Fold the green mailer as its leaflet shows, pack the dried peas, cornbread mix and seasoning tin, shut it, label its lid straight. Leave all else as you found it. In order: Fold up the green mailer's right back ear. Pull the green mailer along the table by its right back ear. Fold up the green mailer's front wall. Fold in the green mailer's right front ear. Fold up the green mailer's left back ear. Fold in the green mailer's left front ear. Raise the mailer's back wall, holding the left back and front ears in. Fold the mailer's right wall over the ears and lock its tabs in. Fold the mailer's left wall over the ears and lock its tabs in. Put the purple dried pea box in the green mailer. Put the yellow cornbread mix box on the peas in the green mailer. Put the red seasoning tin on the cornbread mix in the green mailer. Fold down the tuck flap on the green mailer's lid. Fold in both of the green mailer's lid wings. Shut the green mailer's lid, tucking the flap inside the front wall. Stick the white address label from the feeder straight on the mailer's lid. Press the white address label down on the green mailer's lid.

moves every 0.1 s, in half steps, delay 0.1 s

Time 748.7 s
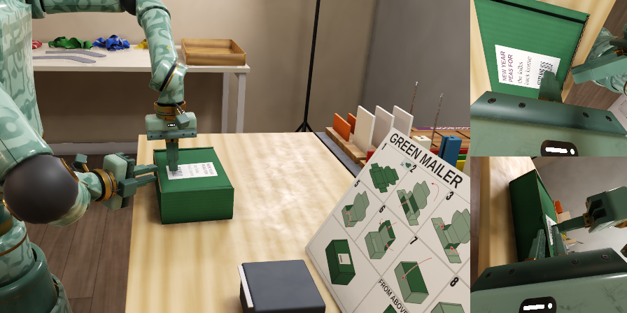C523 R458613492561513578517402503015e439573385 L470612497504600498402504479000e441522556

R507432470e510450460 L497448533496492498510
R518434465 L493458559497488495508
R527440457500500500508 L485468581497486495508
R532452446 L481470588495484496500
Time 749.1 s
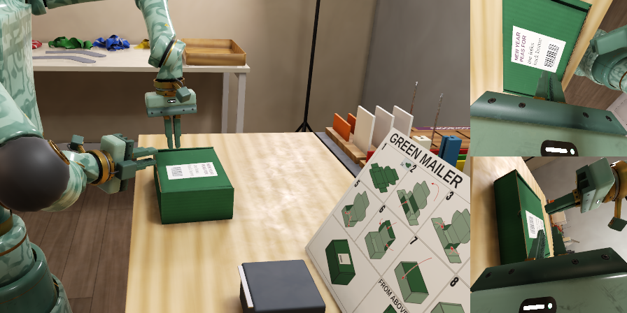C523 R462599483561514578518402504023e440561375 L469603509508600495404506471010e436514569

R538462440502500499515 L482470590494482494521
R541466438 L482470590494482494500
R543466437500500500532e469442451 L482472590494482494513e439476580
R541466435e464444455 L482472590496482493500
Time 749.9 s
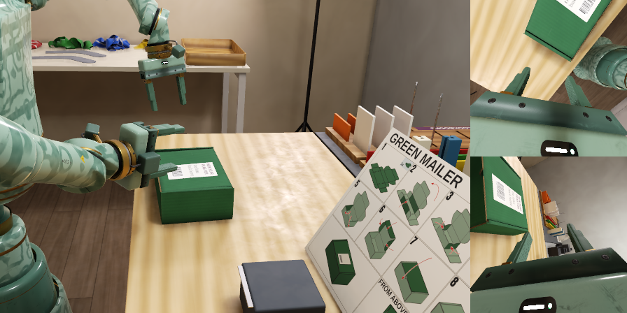C523 R476587462560514578518402504070e428542357 L461591547519598490415511448070e408509603

L495490532501494497500
L497496514
hold
R500500500
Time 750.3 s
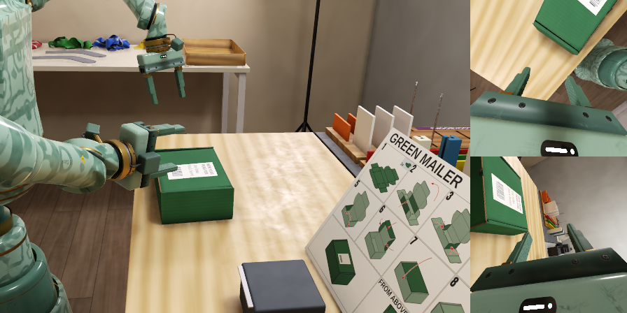C523 R476587462561513578517402503070e428542357 L461589551520597490417512446070e404510607

hold
hold
hold
hold
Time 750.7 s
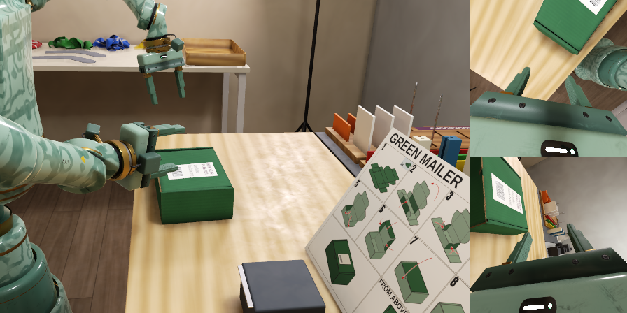C523 R476587462561514578517402503070e428542357 L461589551520597490417512446070e404510606

hold
hold
hold
hold
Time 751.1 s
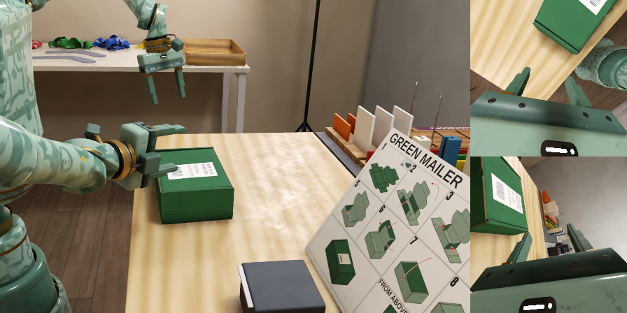C523 R476587462561514578517402503070e428542357 L461589551520597490417512446070e404510606

done
